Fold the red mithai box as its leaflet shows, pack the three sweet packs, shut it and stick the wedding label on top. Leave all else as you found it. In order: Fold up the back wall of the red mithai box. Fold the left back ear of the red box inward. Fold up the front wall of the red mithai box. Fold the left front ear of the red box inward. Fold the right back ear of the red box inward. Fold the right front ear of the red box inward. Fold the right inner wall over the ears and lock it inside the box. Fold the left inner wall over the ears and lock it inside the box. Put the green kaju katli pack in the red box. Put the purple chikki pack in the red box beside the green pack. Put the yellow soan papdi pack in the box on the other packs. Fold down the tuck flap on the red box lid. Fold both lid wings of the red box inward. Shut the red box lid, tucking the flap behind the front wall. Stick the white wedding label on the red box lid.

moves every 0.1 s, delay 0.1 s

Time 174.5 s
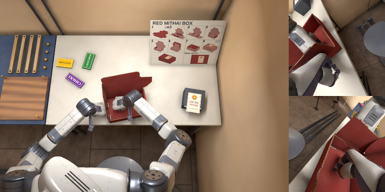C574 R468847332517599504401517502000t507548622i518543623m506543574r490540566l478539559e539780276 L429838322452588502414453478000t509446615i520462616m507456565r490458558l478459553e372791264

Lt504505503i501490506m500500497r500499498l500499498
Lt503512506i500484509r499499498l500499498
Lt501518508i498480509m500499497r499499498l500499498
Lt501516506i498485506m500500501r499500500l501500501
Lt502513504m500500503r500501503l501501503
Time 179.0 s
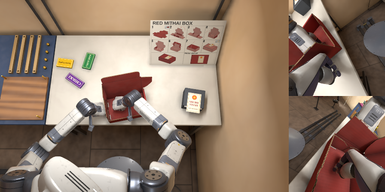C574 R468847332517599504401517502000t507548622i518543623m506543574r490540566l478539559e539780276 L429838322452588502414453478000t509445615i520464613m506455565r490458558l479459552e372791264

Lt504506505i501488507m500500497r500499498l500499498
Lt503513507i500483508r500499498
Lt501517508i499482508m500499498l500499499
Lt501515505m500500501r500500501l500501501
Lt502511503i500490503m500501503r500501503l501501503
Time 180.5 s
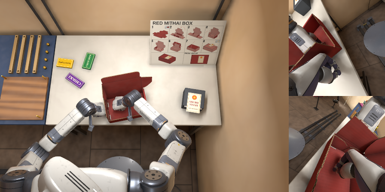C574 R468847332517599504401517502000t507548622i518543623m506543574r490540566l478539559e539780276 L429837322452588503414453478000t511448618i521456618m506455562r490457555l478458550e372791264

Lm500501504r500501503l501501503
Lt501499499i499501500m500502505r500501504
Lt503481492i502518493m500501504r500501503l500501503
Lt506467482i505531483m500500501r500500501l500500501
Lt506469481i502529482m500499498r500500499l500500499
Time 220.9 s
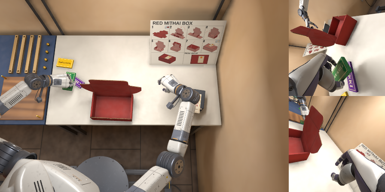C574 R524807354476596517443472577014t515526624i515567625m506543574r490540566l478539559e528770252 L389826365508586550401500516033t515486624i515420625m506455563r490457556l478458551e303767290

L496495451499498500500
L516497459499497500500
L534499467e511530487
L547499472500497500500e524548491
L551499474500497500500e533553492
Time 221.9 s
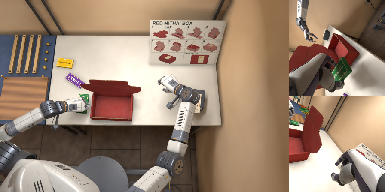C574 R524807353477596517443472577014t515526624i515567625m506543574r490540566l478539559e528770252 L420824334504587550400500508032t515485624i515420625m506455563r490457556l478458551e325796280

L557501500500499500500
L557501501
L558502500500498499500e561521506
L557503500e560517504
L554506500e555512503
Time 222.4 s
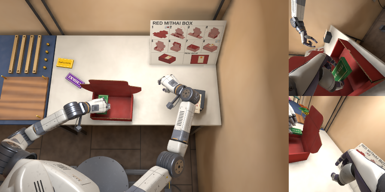C574 R524807354477596517443473577014t515526624i515567625m506543574r490540566l478539559e528770252 L448825334503587550400500505032t515485624i515420625m506455563r490457556l478458551e354808284

L544509501500500500500
L533511501
L518508500
L507504499
Lt499485498i502515498
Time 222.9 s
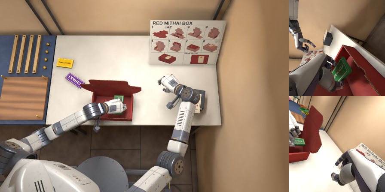C574 R524807354476596517443472577014t515526624i515567625m506543574r490540566l478539559e528770252 L465828334502587550400500505032t515485624i515420625m506455563r490457556l478458551e367810285

L499500500
hold
hold
L500508500
L500518500
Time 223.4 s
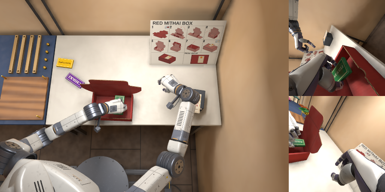C574 R524807354476596517443472577014t515526624i515567625m506543574r490540566l478539559e528770252 L465829334503587550400500505032t513485624i516420625m506455563r490457556l478458551e367810285

L499529500t502485498
L499533500
L500532500
L500527499
L500519499
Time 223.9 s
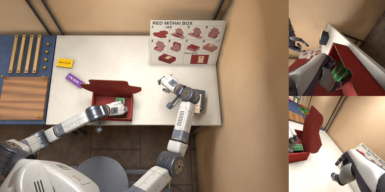C574 R524807354476596517443472577014t515526624i515567625m506543574r490540566l478539559e528770252 L464841334502587550400500505032t514485624i516420625m506455563r490457556l478458551e365811282

L500512500t501489499i500511499
Lt500496500i500504500
L500501500t500501500i500499500
Lt500503500i501497500
Lt500505500i501495500
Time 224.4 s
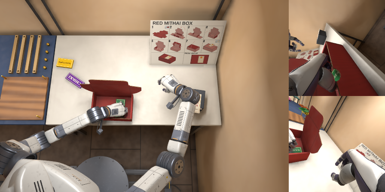C574 R524807354476596517443472577014t515526624i515567625m506543574r490540566l478539559e528770252 L464846334503587550400500505034t514487625i515419626m506455563r490457556l478458551e365811281

Lt500509500i500491500m500501505r500502504l501502503
Lt501507500i500490500m500502507r500501503l500501503
Li499492500m500501509r500502507l501502505
Lt501501500i499499500m500500506r500501504l500501503
Li500503500m500499504r500500504
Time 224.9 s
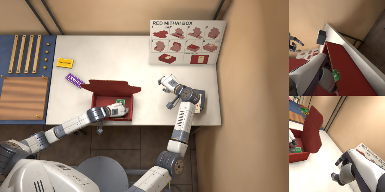C574 R524807354476596517443472577014t515526624i515567625m506543574r490540566l478539559e528770252 L464847334503587550400500505048t514496625i515408626m506457571r490459561l478460555e365811281

Lr500500502l500500502
Li500502500r500500502
Lm500500501r500501503l501501503
Lt500494500i500506500m500500499r500501501l501500501
Lt501488500i501512500m500500497r500500497l501500498
Lt500498500i500502500m500500501r500500501l500500501
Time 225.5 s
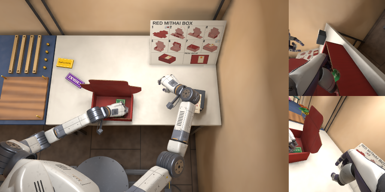C574 R524807354476596517443472577014t515526624i515567625m506543574r490540566l478539559e528770252 L464846334503587550400500505043t515493625i515414626m506456573r490460565l479461559e365811281

L500494500t500496500i500503500m500500499r500500499l500500499
L499482500t500495499i500505499m500500497r500500497l500499498
L497467500t500506500i500494500m500500501r500500501l500500501
L495454500l500500502
L488452499499498500500t501507500i500493500r500500502l500500502e498497507
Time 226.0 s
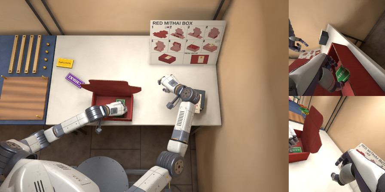C574 R524807354476596517443472577014t515526624i515567625m506543574r490540566l478539559e528770252 L464838334503587550400500505038t515490625i515416626m506456572r490460564l479461558e365811282

L476462499498497500500t500502500r500500501l500500501e488497501
L461477499497495499500e473497494
L449489500497493498500
L443495500496492498500
L441498500496491498500
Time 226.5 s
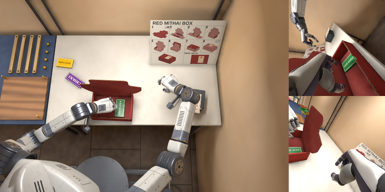C574 R524807354476596517443472577014t515526624i515567625m506543574r490540566l478539559e528770252 L448824333501588547400502497045t515494625i515413625m506456574r490460566l478461559e356809282

L442498500496491498500
L442499500496491499500e450484479
L442498503495491498500e454481480
L444499509494489498500
L446500517493486497500
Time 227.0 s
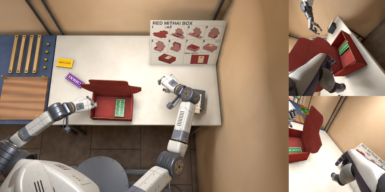C574 R524807353476596517443472577014t515526624i515567625m506543574r490540566l478539559e528770252 L419823334498592540402505482045t515494625i515413625m506456574r490460566l478461559e331802273

L449501523492483496500
L450501526491481496500
L450501528490481496500e486490493
L453502529491481496500
L459503531491482496500
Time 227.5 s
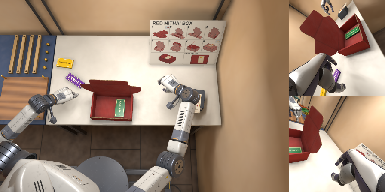C574 R524807354476596517443472577014t515526624i515567625m506543574r490540566l478539559e528770252 L395824345495597525411507454045t515494625i515413625m506456574r490460566l478461559e318794268

L473506537491481496500
L492509546491482496500
L508513551491482496500
L516513554491482496500
L516512549492483496500
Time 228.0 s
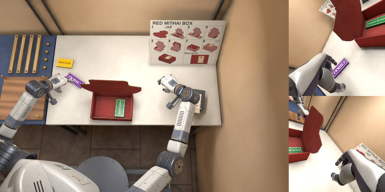C574 R524807354477596517443473577014t515526624i515567625m506543574r490540566l478539559e528770252 L388828365497600508430504429045t515494625i515413625m506456574r490460566l478461559e324796277

L514510541494486497500
L509507527496491498500
hold
hold
hold
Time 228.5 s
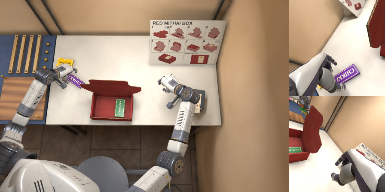C574 R524807354476596517443473577014t515526624i515567625m506543574r490540566l478539559e528770252 L393832379500600499443500418045t515494625i515413625m506456574r490460566l478461559e337799291

hold
hold
L500508501
L501517501t500497500i500504500
L501525500
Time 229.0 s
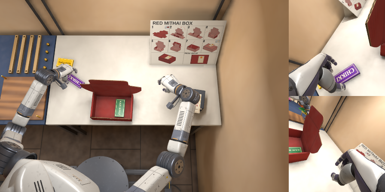C574 R524807354476596517443472577014t515526624i515567625m506543574r490540566l478539559e528770252 L393833379500600500443500418045t515494625i515413625m506456574r490460566l478461559e337800290

L502527499e509507492
L501526499t500501500e508507493
L501522500t500497500i500506500m500500499r500500499
L500516501t500498500i499500500m500500501r499500500
L500511500t500497500i500504500m500500499
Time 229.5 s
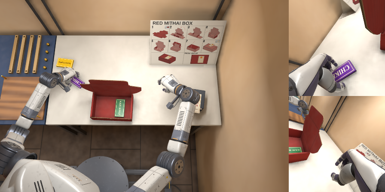C574 R524807354476596517443472577014t515526624i515567625m506543574r490540566l478539559e528770252 L393845379500600499443500418038t515491625i515419625m506456574r490460565l478461559e340802288

L499506500t500499500i500497500m500500501r500500501
hold
hold
Lt501496500i500506500
Lt500489500i500512500
hold
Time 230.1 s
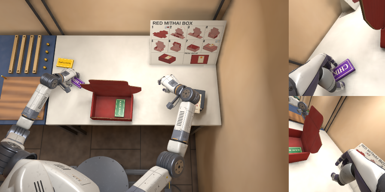C574 R524807353476596517443472577014t515526624i515567625m506543574r490540566l478539559e528770252 L393847379500600500443500418036t515489625i515418625m506456575r490460566l478461559e341803287

Lt500495500i500501500
L500501500t501496499i501505499m500500499r500500499
Lt501491498i501511498m500500497r500500497l501500497
Lt501488497i502516497
Lm500500497r500500497
Lt501486498i502516497m500500497r500500497l501499498
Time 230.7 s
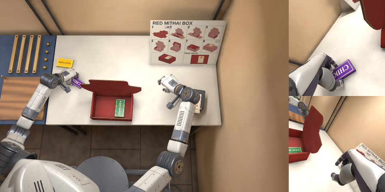C574 R524807354476596517443472577014t515526624i515567625m506543574r490540566l478539559e528770252 L393847379500600500443500418025t515481624i515426625m506456572r490460564l479461557e341803287

Lm500500497r500500497l501499498
Lm500500497r500500497l500500498
Li501515497m500500497r500500497l500500498
hold
Lm500500497r500499497l500499498
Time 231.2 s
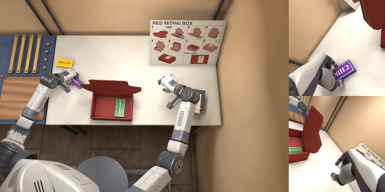C574 R524807354476596517443472577014t515526624i515567625m506543574r490540566l478539559e528770252 L393847379500600500443500418025t515481624i515427625m506456568r490460560l479460554e341803287

hold
Lm500500497l500499498
L500496500
L500487500m500499498r499499499l500499499
L499476497500501500500
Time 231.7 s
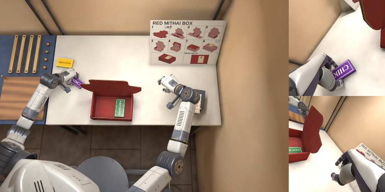C574 R524807354476596517443472577014t515526624i515567625m506543574r490540566l478539559e528770252 L393847379500600500443500418025t515482624i515427625m506456564r490459557l478459551e341803287

L496468490500503500500
L492467477500508500500r500498499
L487470463500513500500
L484475454500516500500
L482477450500517500500
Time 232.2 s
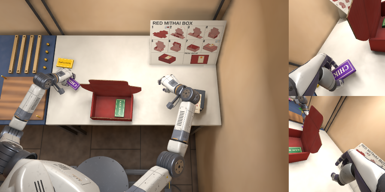C574 R524807354476596517443472577014t515526624i515567625m506543574r490540566l478539559e528770252 L391834371500600500435500424025t515482624i515427625m506455563r490457556l478458551e332799285

L489479452499518500500e468484475
L502482456499519500500
L520488462499520500500
L537494468499520500500
L547498472499519500500
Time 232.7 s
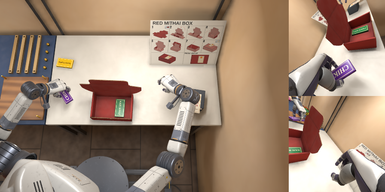C574 R524807353476596517443472577014t515526624i515567625m506543574r490540566l478539559e528770252 L390824348500600500414500449025t515482624i515427625m506455563r490457556l478458551e319793276

L552498474500519500500
L552499475500519500500e524511520
L553499477500520499500e530513522
L555500483499519499500e536514526
L556500492499519499500t500485497e542512531
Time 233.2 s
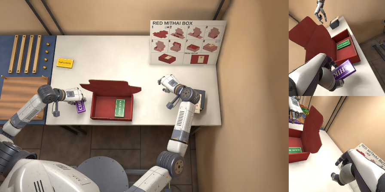C574 R524807354477596517443473577014t515526624i515567625m506543574r490540566l478539559e528770252 L412824336499600500403500476025t515482624i515427625m506455563r490457556l478458551e327796284

L557503499500517500500
L557506501500515500500
L550509501500511500500
L539510501500506499500
L525509501
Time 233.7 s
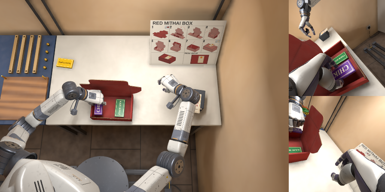C574 R524807354476596517443473577014t515526624i515567625m506543574r490540566l478539559e528770252 L439826334499600500400499503025t515481624i515427625m506455563r490457556l478458551e349801297

L512506501
L503502500
hold
hold
L500508501
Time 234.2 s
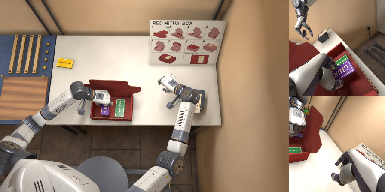C574 R524807354476596517443472577014t515526624i515567625m506543574r490540566l478539559e528770252 L446828334500600500400500505025t515481624i515427625m506455563r490457556l478458551e355802298

L500517501
L500529501
L500534501
L500533501
L500526501
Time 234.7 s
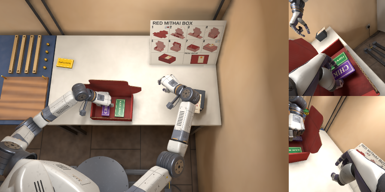C574 R524807354476596517443472577014t515526624i515567625m506543574r490540566l478539559e528770252 L446839335500600500400500504025t515481624i515427625m506455563r490457556l478458551e354804295

L500518500
L500512500t501489498i502511498
Lt500496500i500504500
Lt500501500i500499500
Lt500503500i500497500
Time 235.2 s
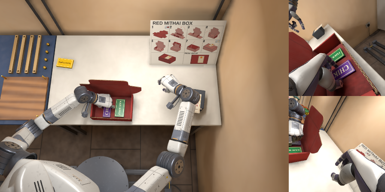C574 R524807354476596517443472577014t515526624i515567625m506543574r490540566l478539559e528770252 L446846335500600500400500504026t515482624i515427625m506455563r490457556l478458551e355804294

Lt500504500i500495500
Lt500508500i500490500m500501505r500502504l501502502
Lt500506500i500490500m500501506l500501503
Lt500503500i500492500m500500507r500502507l501502506
Li500499500m500500506r500500504l500501505
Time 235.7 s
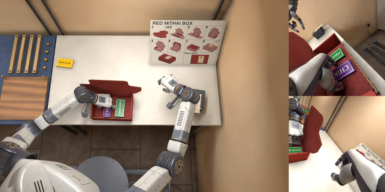C574 R524807354476596517443472577014t515526624i515567625m506543574r490540566l478539559e528770252 L446846335500600500400500504038t514490625i515417626m506456567r490459558l478460553e355804294

Li500501500m500500505r500500503l500501502
Li500502500r500500502l500500502
Lm500500502r500500502
Lr500500502
Lr500500502l501500501
hold
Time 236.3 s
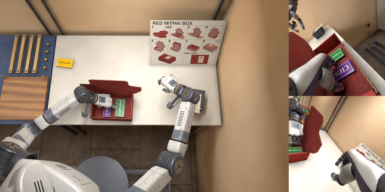C574 R524807354476596517443472577014t515526624i515567625m506543574r490540566l478539559e528770252 L446846335500600500400500504038t514490625i515417626m506456574r490459565l478461559e355804294

Lr500501501l500500501
L500494500
L498482500e500499502
L497466501
L495453500
L488452500500498500500t500509500i500491500
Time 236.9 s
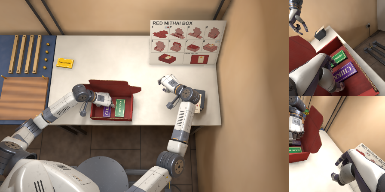C574 R524807354476596517443472577014t515526624i515567625m506543574r490540566l478539559e528770252 L445838335500600500400500504038t514490625i515417626m506456574r490460566l478461559e354804295

L475462499500495500500
L460477499500491500500
L449488497499487500500e457494479
L443495498499485500500t501501500e453492471
L442498501499484500500
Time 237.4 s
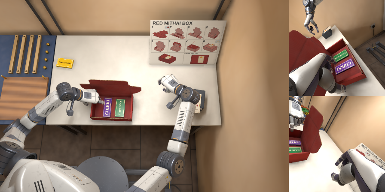C574 R524807354476596517443472577014t515526624i515567625m506543574r490540566l478539559e528770252 L426824335501600500401501488052t515499625i515408626m506456574r490460566l478461559e337800291

L443499507500483501500
L444500515500481501500
L445501521500479501500e471489474
L445502524500479500500e477491474
L446502524500479500500e482493476
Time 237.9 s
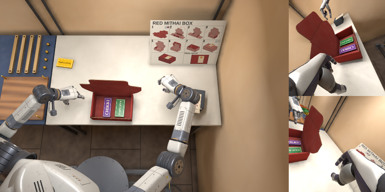C574 R524807354476596517443472577014t515526624i515567625m506543574r490540566l478539559e528770252 L402823341500600500408500461052t515499625i515408626m506456574r490460566l478461559e322794280

L446502524500479501500e485493478
L451503527500479501500
L459504533500479501500
L472505542500479501500
L485506551500479501500
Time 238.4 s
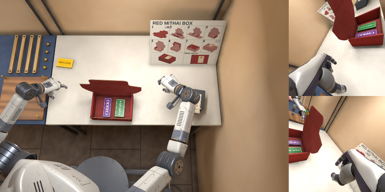C574 R524807353476596517443472577014t515526624i515567625m506543574r490540566l478539559e528770252 L378825354500600500427500432052t515499625i515408626m506456574r490460566l478461559e316792272

L495507557500479500500
L498508559501479500500
L498508559501479500500
L498508559501479501500
L498507559500479501500
